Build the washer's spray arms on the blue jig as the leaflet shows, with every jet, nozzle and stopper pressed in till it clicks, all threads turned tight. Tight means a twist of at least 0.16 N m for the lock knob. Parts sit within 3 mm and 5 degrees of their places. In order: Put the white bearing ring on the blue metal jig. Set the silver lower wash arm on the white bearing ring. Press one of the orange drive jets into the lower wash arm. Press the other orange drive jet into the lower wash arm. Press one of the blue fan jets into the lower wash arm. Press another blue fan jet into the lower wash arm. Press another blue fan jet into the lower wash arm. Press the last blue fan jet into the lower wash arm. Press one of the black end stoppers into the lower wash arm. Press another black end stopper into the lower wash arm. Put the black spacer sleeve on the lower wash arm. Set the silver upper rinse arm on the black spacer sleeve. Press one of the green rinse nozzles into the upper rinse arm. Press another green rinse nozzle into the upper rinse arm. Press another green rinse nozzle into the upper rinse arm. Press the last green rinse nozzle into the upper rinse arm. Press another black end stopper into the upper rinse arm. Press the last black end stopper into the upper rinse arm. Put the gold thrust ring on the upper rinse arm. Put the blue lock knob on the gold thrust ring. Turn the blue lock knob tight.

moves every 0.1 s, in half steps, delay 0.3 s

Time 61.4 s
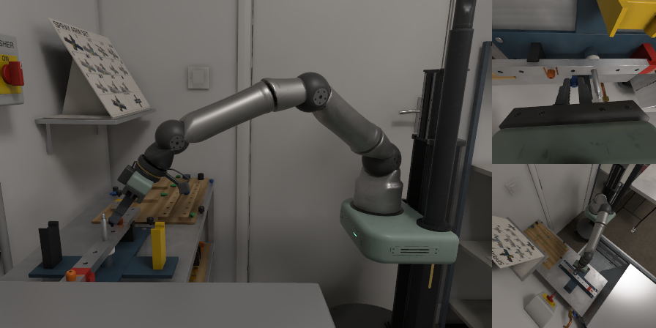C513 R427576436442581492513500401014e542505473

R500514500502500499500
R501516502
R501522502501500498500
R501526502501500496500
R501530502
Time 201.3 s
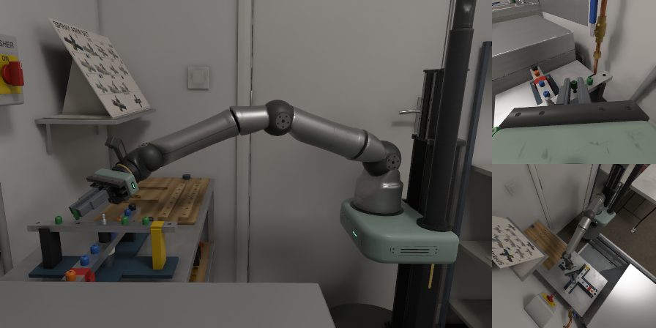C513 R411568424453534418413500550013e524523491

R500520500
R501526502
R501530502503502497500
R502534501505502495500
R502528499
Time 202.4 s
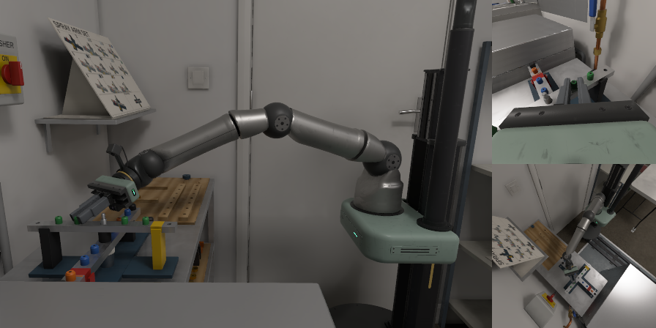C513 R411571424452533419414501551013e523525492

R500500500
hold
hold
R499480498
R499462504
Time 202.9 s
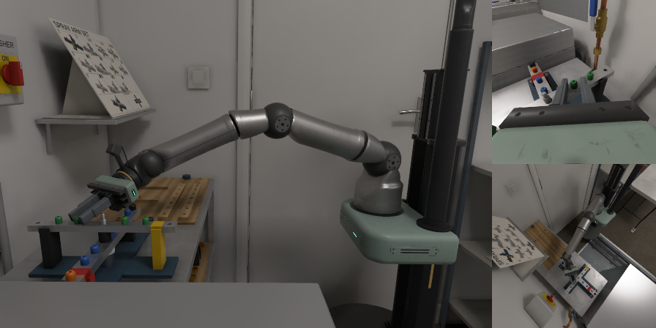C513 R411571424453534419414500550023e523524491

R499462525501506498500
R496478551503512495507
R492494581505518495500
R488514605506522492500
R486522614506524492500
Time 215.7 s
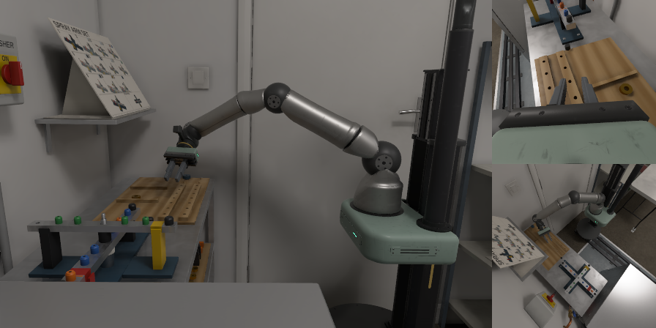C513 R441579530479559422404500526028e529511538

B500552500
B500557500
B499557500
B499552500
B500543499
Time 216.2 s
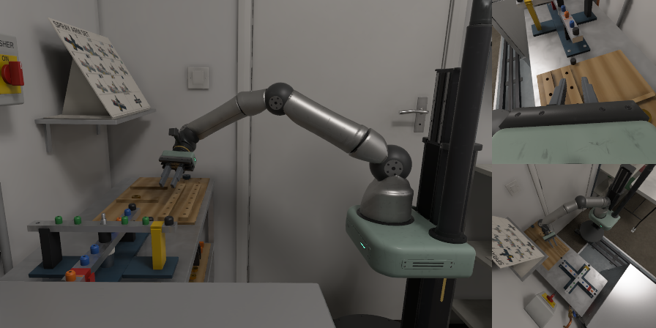C513 R441579513478559422404500526028e528511521

B500532499
B500518500
hold
hold
hold
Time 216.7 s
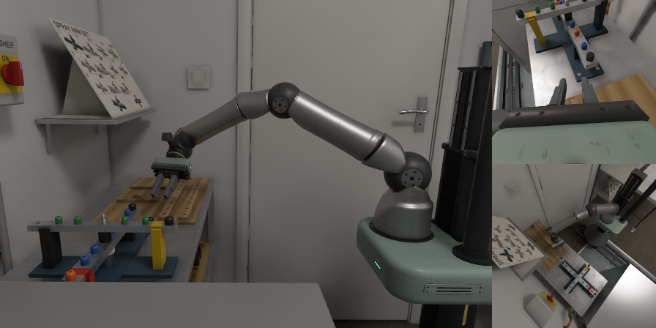C513 R441579486478559422404500527028e529511494

hold
hold
R489512499
R479524500
R473534499
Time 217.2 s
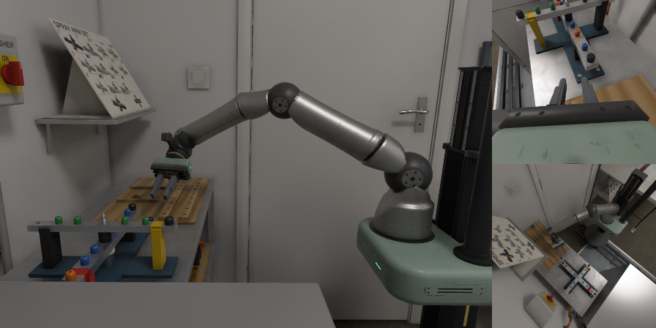C513 R441579485478559422404500526028e529511493

R473532499
R477528498
R485520498
R491510498
hold
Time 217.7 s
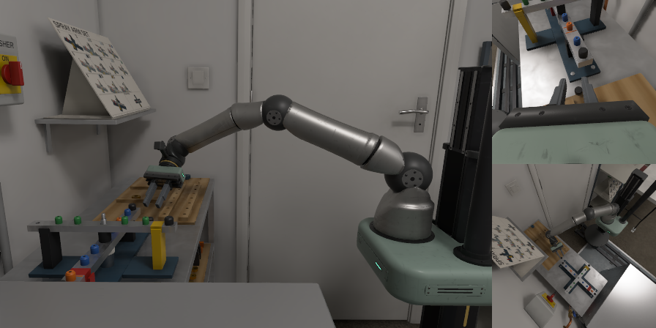C513 R435586485479559422403500526028e525519494

hold
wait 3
R501500502
hold
hold
hold
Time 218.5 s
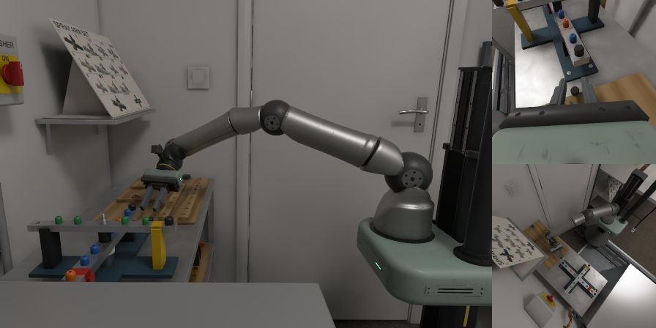C513 R433588484478559422404500526028e523523495

R500514500
R499526498
R499532498
R500528500
R501522502
R500518500
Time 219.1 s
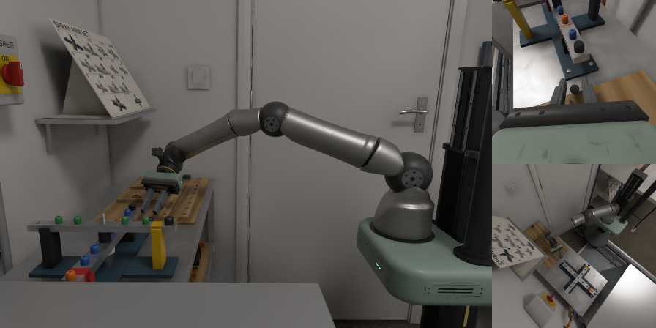C513 R433591484478559422404500526028e523524495

R500510500
hold
hold
R500500500500500500472
hold
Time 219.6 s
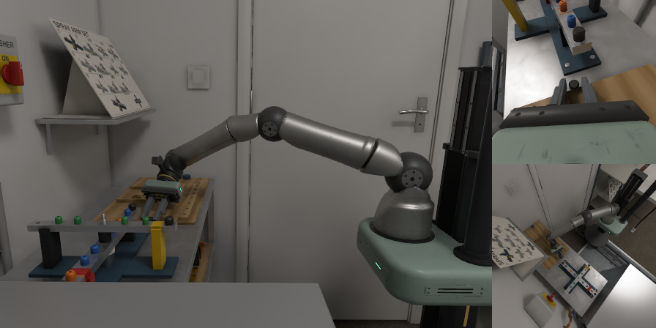C513 R433596484478559422404500526028e522527496

hold
hold
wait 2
R500474500
R498448499
R494426493500502500500
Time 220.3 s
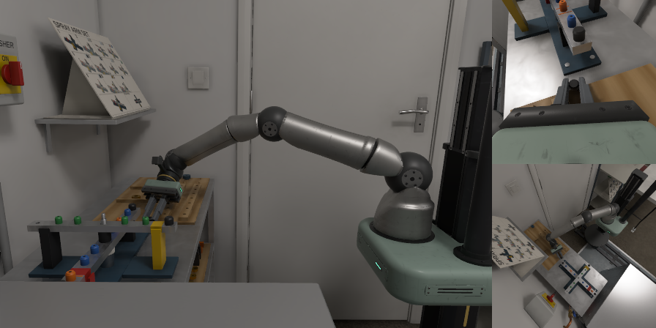C513 R433596484478559422404500526019e522527496

R487416483499506498500
R476414467502512499500
R463424450504518499500
R449444429504526499500e506462440
R437464416502532499500
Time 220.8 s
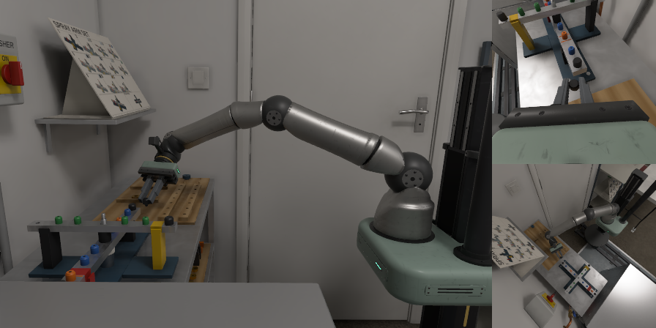C513 R431579482476559423405500530019e524520494

R432482407502534499500
R431492407502536499500
R428496404500538500500
R430496405501538502500
R430498405501538502500
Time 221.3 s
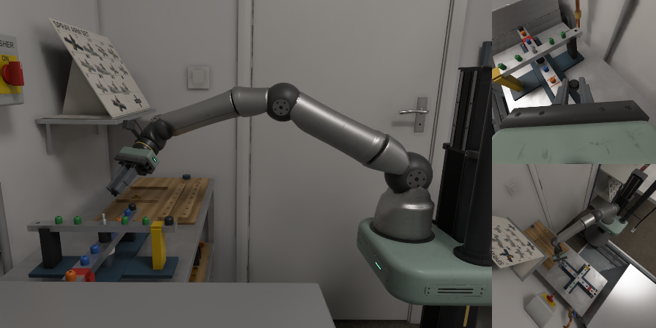C513 R415568460457561434416500554019e526511479

R431498409499536502500
R438498420499532504500
R448498432499526504500
R461498449497520505500
R474500468499512502500
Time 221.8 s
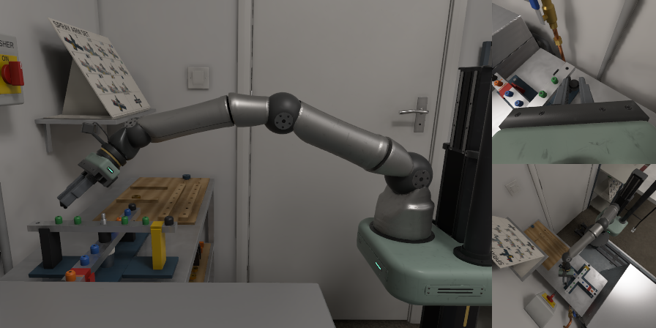C513 R397566434437561451439501579019e523517460

R487498485499506502500
R496502495
R500500500500500500500
hold
hold
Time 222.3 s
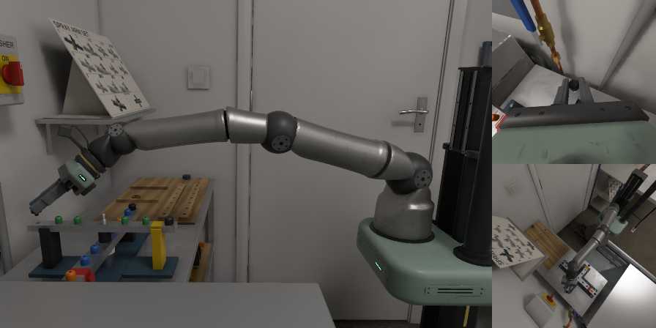C513 R389566424430559459450500586019e521527452

R500512500
R500524500
R500524500
R502516501
R502514501
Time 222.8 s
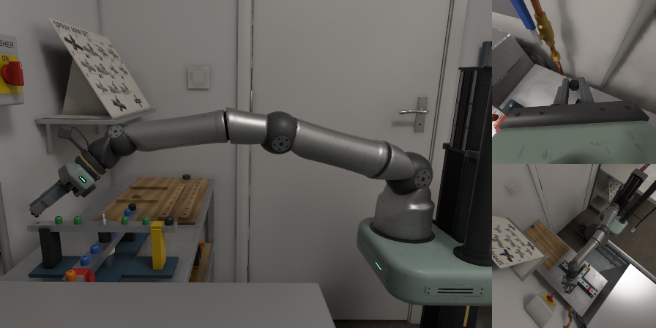C513 R389567424430559459450500586019e521528452

R501518502499500498500
R501522502501500496500
R501528502
R501534502503500495500
R501536502502500493500
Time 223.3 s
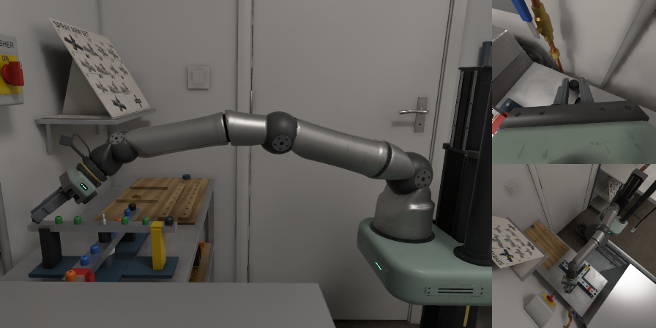C513 R389570424430558459450501586019e521528452

R501532502
hold
hold
R501522502
R501516502501500498500
R501508502
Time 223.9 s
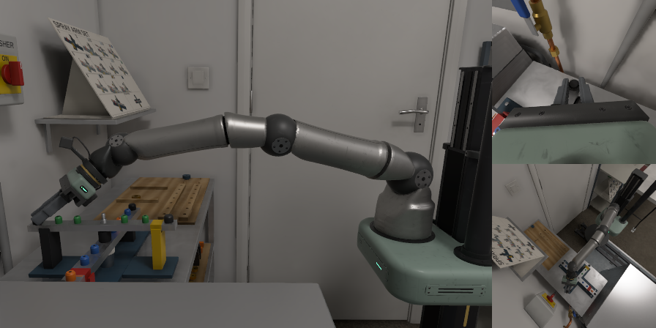C513 R389572424430558459450501586019e520529452

R500502500502500499510
R498500501
hold
hold
hold
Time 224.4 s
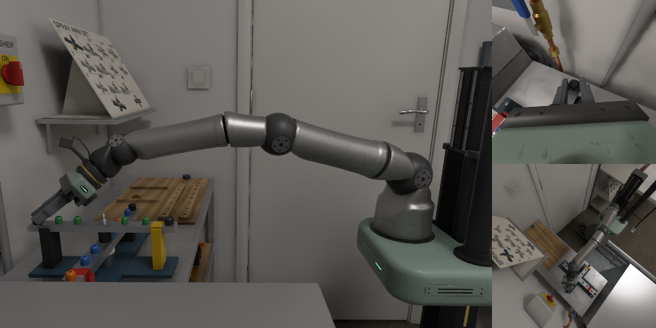C513 R389572424430558459450500586029e520528452

hold
R500480500
R502462506502500501500
R506462529516494504500
R510482557531488506511
R513502590546480510500e508470508
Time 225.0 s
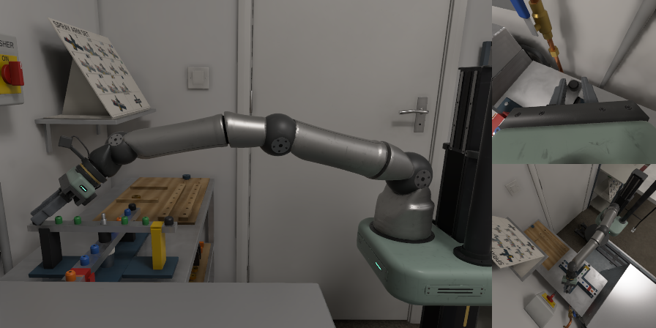C513 R389570424430559459450500586029e520528452

R518518609559474511500e509470510
R518526617564470507500
R519526621566468505500
R519528621565468503500
R519528619564466499500
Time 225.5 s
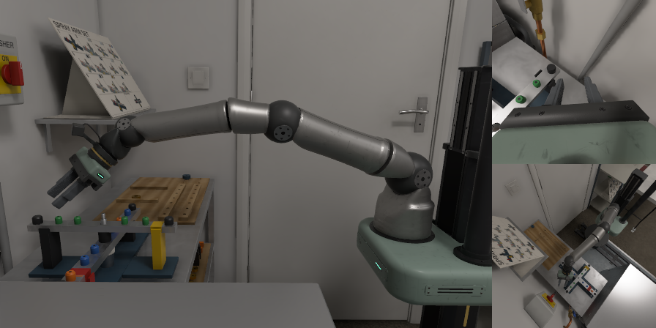C513 R392567443431566471439468573040e523520454

R519528619563464495500
R519528621562464493500
R519526621560462492500
R519526619559462488500
R519528621558462484500
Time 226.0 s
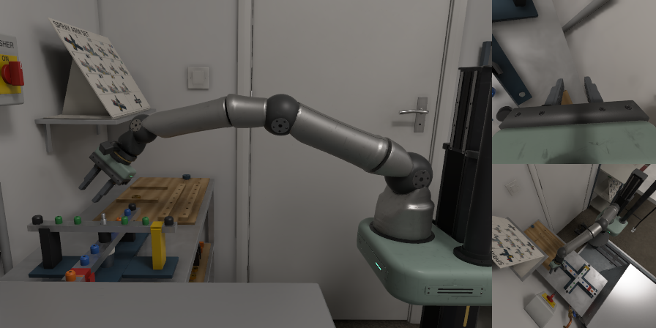C513 R397575477436576493424438518040e523518462

R519528619557460480500
R517526620556460478500
R518526615554462477500
R516524603545466477500
R515520589538470479500
